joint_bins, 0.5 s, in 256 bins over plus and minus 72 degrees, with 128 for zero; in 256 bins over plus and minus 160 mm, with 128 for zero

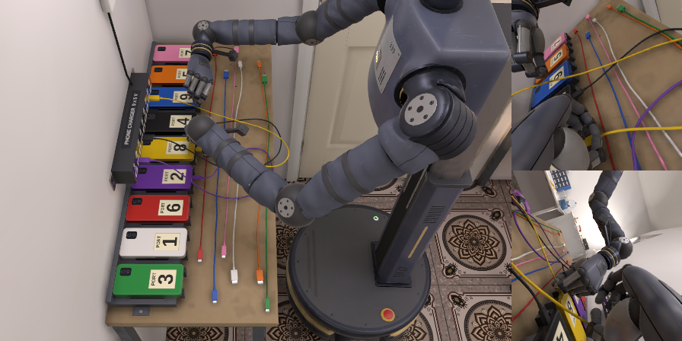R joints 31 22 -13 58 103 -86 -127, 570 -152 104, 38 64 -66, -39 76 51, 0, tips 18 36 106, 18 59 108, 7 43 74, -10 40 66, -22 40 59. L joints 42 8 -57 69 56 -60 -41, 533 -50 21, 6 8 -99, -16 98 7, 0, tips 18 -41 107, 19 -52 108, 7 -46 63, -10 -43 56, -22 -42 51. Torso joints 820. Base. Camera 368 805 1144, 2 -58 -82, -100 -3 0

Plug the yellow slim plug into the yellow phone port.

129 128 128 127 128 128 128 0 128 128 128 128 128 128 128 128 128 128 128 128 128 128 128 129 127 129 125 129 128 126 0 128 128 128 128 128 128 128 128 128 128 128 128 128 128 128 128 128 128 128
